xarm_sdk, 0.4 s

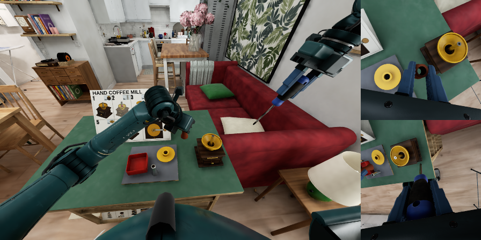R 412 -370 1236, 6 29 -96, -6 -95 -29, 33. L 452 -62 1079, 41 -36 -84, -66 -75 1, 19. Base. Head -6 40. Camera 114 -9 1408, 76 -8 -64, -11 -99 0
right.set_servo_cartesian([412.3, -369.9, 1236.3, -163.0, -2.3, -4.0])
right.set_gripper_position(252)
left.set_servo_cartesian([452.2, -61.5, 1079.0, 179.4, -32.9, -40.7])
left.set_gripper_position(145)
base.move(0.0, 0.0, 0.0)
head.move(-6.1, 40.1)

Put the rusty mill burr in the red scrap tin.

right.set_servo_cartesian([412.0, -369.4, 1237.0, -163.1, -2.3, -4.1])
right.set_gripper_position(0)
left.set_servo_cartesian([446.7, 28.5, 1036.2, 179.6, -32.6, -34.4])
left.set_gripper_position(3)
base.move(-0.1, -0.2, 0.0)
head.move(-6.3, 40.0)
